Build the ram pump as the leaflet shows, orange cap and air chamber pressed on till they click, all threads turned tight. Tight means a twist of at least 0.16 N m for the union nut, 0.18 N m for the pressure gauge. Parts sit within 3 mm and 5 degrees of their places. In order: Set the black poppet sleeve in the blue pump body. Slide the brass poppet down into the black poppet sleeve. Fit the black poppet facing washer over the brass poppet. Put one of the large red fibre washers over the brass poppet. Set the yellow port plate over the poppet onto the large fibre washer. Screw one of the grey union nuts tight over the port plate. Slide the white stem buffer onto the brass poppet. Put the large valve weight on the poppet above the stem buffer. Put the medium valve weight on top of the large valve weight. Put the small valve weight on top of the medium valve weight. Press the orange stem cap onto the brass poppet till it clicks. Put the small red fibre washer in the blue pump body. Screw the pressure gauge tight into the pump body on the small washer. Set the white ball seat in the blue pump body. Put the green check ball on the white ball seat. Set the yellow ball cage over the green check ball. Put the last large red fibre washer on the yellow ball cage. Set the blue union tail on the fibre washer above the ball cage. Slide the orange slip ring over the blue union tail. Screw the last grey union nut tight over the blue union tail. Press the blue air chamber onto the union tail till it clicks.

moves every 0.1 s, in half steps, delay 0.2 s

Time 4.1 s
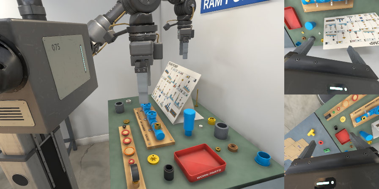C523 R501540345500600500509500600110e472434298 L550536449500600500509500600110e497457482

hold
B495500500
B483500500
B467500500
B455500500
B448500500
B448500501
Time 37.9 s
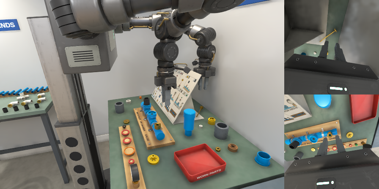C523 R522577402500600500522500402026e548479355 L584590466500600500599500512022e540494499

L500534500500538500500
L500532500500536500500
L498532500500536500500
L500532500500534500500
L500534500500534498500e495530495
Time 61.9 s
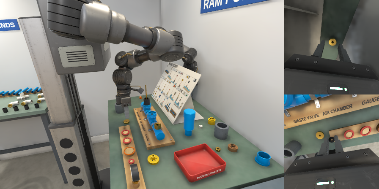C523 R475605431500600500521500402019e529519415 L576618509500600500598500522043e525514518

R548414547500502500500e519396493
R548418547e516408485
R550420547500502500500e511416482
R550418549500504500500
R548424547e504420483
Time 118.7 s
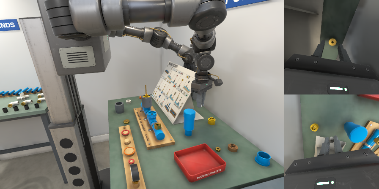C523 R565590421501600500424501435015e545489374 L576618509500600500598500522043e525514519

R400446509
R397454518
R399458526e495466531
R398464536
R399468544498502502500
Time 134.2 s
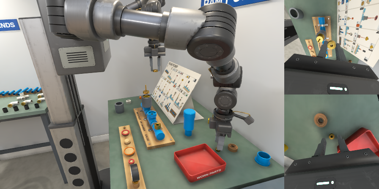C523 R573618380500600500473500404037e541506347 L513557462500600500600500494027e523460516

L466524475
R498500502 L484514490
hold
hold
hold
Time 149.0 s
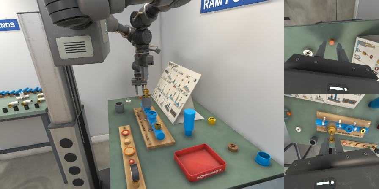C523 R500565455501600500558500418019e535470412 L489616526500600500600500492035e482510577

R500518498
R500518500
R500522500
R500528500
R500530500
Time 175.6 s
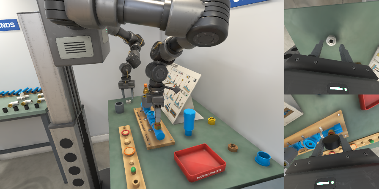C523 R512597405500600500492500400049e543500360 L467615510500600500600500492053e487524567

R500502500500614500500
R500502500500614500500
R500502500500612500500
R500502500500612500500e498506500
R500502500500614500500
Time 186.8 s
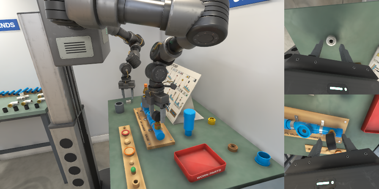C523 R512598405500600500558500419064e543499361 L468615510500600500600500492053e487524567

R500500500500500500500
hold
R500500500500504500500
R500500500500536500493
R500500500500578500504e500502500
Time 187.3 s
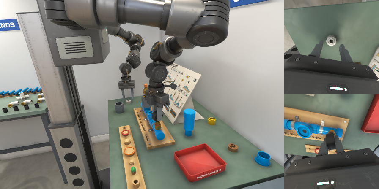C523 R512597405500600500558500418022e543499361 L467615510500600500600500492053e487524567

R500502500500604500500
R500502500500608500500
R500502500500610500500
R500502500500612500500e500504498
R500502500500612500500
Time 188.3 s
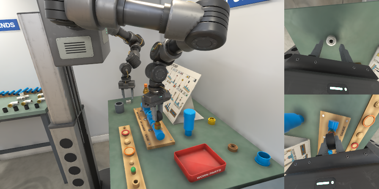C523 R512597405500600500415500447022e542502359 L467615510500600500600500492053e487524567

R500502500500610500500
R500502500500612500500
R500502500500612500500e497508496
R500502500500608500500
R500502500500576500500
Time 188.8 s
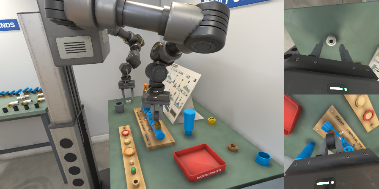C523 R512597405500600500409500542022e542504358 L468615510500600500600500492053e487524567

R500502500500534500500
hold
hold
R500502500500498500540
R500502500500498500540
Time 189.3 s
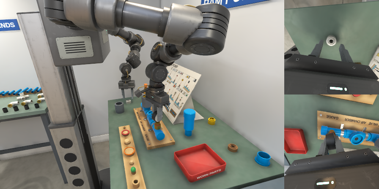C523 R512597405500600500444500583022e541505357 L467615510500600500600500492053e487524567

R500502500500500500540
R500500500500500500537
hold
hold
R498500500500496500500
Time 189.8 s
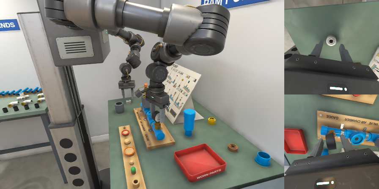C523 R512598405500600500444500583063e541505357 L468615510500600500600500492053e487524567

R500500500500464500500
R500500500500422500500e503494504
R500500500500398500500
R500500500500392500500e503490506
R500500500500390500500
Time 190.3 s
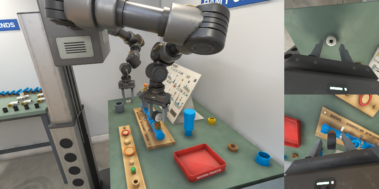C523 R512598405500600500419500558064e542505358 L468615510500600500600500492053e487524567

R500500500500388500500
R500500500500388500500e503492506
R500500500500390500500
R500500500500388500500
R498500498500390500500
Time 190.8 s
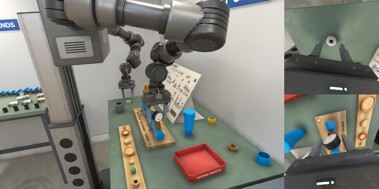C523 R512598405500600500406500465064e542503359 L467615510500600500600500492053e487524567

R500500498500390500500e502492502
R500500500500390500500
R500500500500390500500
R500500500500390500500e503490506
R500498500500390500500
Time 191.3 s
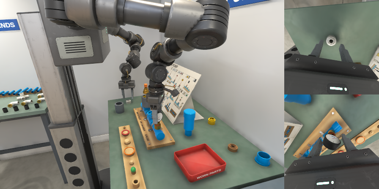C523 R512598405500600500477500403064e543501360 L468615510500600500600500492053e487524567

R500498500500392500500
R500500500500424502500
R500500500500468500500
R500500500
R498500500500500500460
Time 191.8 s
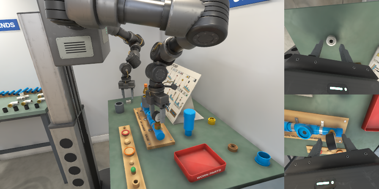C523 R512598405500600500556500417064e543500361 L467615510500600500600500492053e487524567

R500500500500500500460
R500500500500500500460
R500500500500500500460
R500500500500500500469
hold
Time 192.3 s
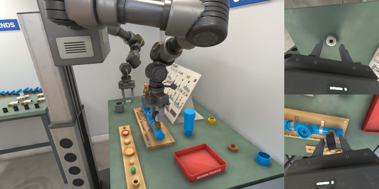C523 R512598405500600500556500417040e543500361 L467615510500600500600500492053e487524567

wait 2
R500500500500502500493
R500500500500530500504
R500500500500564500500e501500496
R500500500500584500500
R500500500500590500500
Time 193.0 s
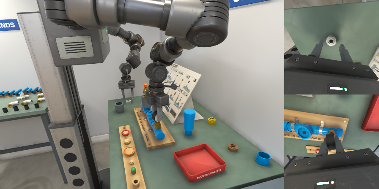C523 R512598405500600500550500413022e543500361 L467615510500600500600500492053e487524567

R500500500500592500500
R500500500500590500500e499504496
R500500500500590500500
R500500500500590500500
R500500500500590500500
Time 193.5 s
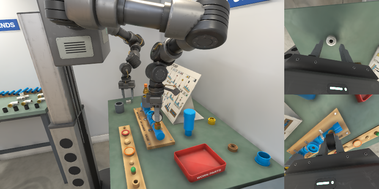C523 R512598405500600500474500403022e543501360 L467615510500600500600500492053e487524567

R500500500500584500500e500502498
R500500500500576500500
R500500500500564500500
R500500500500552500500
R500500500500540500500
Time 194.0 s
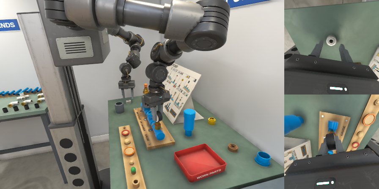C523 R512598405500600500415500447022e542502359 L467615510500600500600500492053e487524567

R500500500500530500500
R500500500500522500500
R500500500500514500500
hold
hold
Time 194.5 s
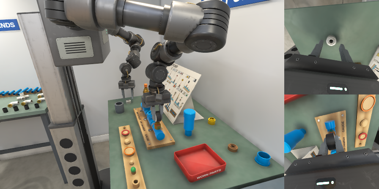C523 R512598405500600500403500477022e542503358 L467615510500600500600500492053e487524567

R500500500500504500514 L498514502
L498528502
L496532503
R500496500 L500526500500500500479
R500480500 L500516500
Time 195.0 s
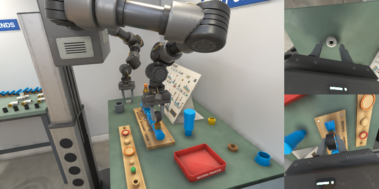C523 R512598405500600500402500479036e542503358 L467618510500600500600500492053e485525568

R500462500
R500444498e509448507
R501440492e510438498
R507454465e501452464
R512480433500498500500 L500498500
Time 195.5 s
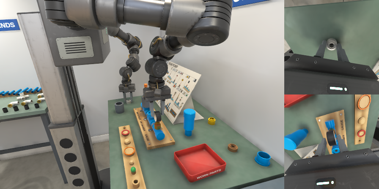C523 R512591405500600500402500480036e543497359 L467622510500600500600500492035e482527568

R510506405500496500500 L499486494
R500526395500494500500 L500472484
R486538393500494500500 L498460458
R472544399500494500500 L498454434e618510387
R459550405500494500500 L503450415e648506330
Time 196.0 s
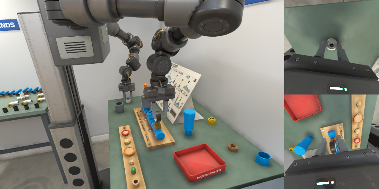C523 R514587387500600500403500477036e539493338 L467619509500600500600500492035e485526567

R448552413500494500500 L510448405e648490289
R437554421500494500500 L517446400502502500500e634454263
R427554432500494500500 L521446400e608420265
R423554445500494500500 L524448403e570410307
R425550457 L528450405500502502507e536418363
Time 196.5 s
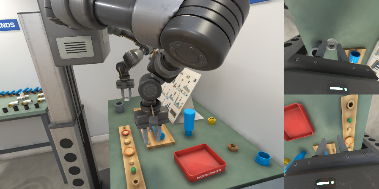C523 R502600364500600500404500472036e521504311 L468606488500600499600500492035e516524524

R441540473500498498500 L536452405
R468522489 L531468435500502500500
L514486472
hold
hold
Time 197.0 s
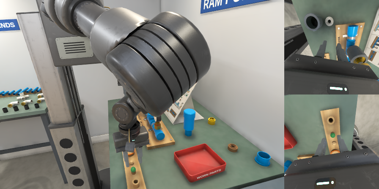C523 R486611354500600500405500469036e505513299 L475594465500600500600500490032e527504490

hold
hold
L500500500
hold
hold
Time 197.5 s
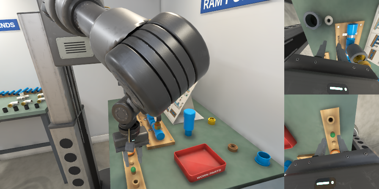C523 R486611354500600500405500469036e505513299 L476594464500600500600500490032e527504489

R496492501 L496508511500510500521
R494486499 L491516522500524500500
R494498499 L488524530500546500500
R498514498 L489532534500564500500
R498516500 L491538532500574500500
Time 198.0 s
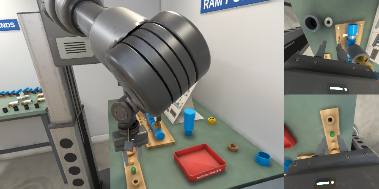C523 R486610354500600500405500469036e505512299 L475596466500600500598500483041e526506491

L490538530500578500500
L488538530500580500500
L490540528500580500500
L492542526500576500500
L491542524500570500500e478534552
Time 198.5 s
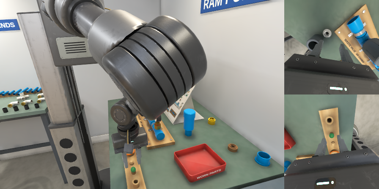C523 R485612354500600500405500469036e504514299 L473605474500600500569500427053e523518504

L493536517500550500500
L496528511500532500500
L499516504
hold
hold
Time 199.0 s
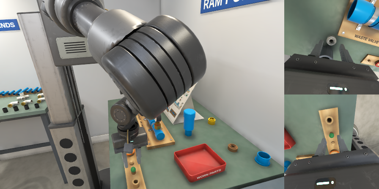C523 R485612354500600500405500469036e504514299 L471615479500600500524500403053e517526516

L500498500500500500500
hold
R500500500 L502508500500502500500
L502522500e477528532
L500530500e466540542
L498530502e473532532
L500520502e486514516
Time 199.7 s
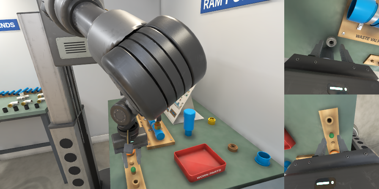C523 R485612354500600500405500469036e504514299 L471617479500600500521500402053e515529519

L500510500e495506509
Le499502504
hold
L500500500500500500479
hold
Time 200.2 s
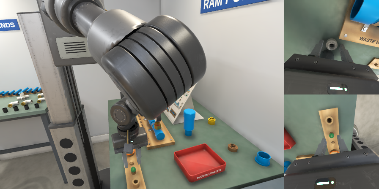C523 R485612354500600500405500469036e504514299 L471622479500600500521500402053e511533523

hold
hold
hold
hold
L500488500500500500496
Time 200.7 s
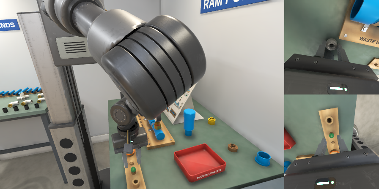C523 R485612354500600500405500469036e504514299 L471622479500600500521500402035e511533523

L500470500
L500448500
L500426500500500500500e545446451
L499422496e557426425
L499434494e548428420
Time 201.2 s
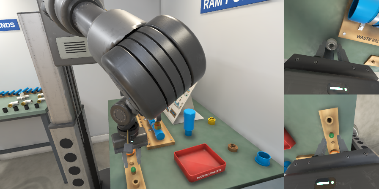C523 R485612354500600500405500469036e504514299 L471616479500600500521500402035e514530520

L498450476e538438405
L498464450e524450389
L504470422
L512472403
L523472397500498500500
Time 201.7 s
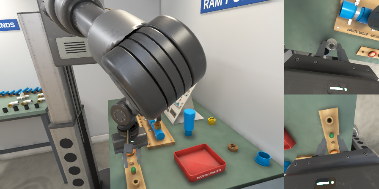C523 R485612354500600500405500469036e504514299 L471601474500600500521500402035e524514498

L537474399
L550476403498498500500
L561478410498498500500
L575480420
L584482429
